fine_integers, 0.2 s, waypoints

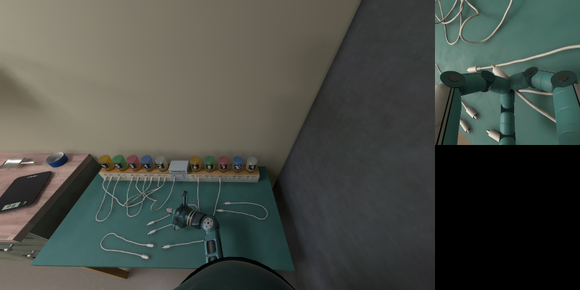R 335 321 51, 14 67 -73, 3 -74 -67, 1, tips 0 -5 133, 9 5 137, -9 5 137. Base. Head 17 43. Camera 110 25 801, 70 22 -68, 30 -96 0
33476,32053,5135,-24007,276,-1880,71,0,-506,13321,898,519,13732,-911,526,13719,0,0,0,3000,7480

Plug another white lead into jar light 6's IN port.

35798,32041,5476,-23559,2112,-3015,397,0,484,12610,-1099,-630,11868,1138,-673,11766,-4,0,-3,2977,7480
